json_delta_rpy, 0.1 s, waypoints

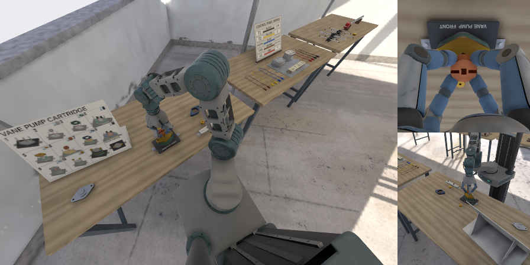R 472 147 114, 0 0 -100, 53 85 0, 34, tips 0 -27 157, 27 0 157, 0 26 157, -26 0 157. Base. Camera 5 134 719, 51 -23 -83, -41 -91 0

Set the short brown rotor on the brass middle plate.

{"arm": {"position": {"x": -0.9, "y": -1.9, "z": 0.0}, "rotation": {"roll": -0.1, "pitch": 0.1, "yaw": 0.0}, "grip": 0.13, "thumb": {"thumb_x": 0.0, "thumb_y": 12.8, "thumb_z": -5.4}, "index": {"index_x": -21.7, "index_y": 0.0, "index_z": -10.8}, "middle": {"middle_x": 0.0, "middle_y": -20.8, "middle_z": -9.9}, "ring": {"ring_x": 19.8, "ring_y": 0.0, "ring_z": -9.8}}, "base": {"forward": -0.2, "left": 0.0, "turn_left": 0.0}}
